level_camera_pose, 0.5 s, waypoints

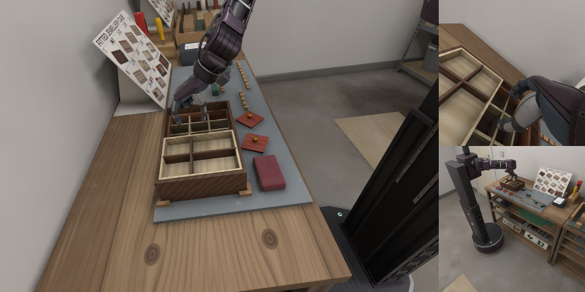R -100 342 483, -1 100 -4, -100 -1 -4, 49, tips 13 8 105, 20 70 105, 5 70 105, -8 34 56, -18 33 50. Base. Camera 1319, -5 68 73, 100 7 0
R475585371499600496400499496049t500500500i500500500m500500500r500500500l500500500 B500500500

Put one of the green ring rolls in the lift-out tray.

R475587406500600499401500490049t499501500
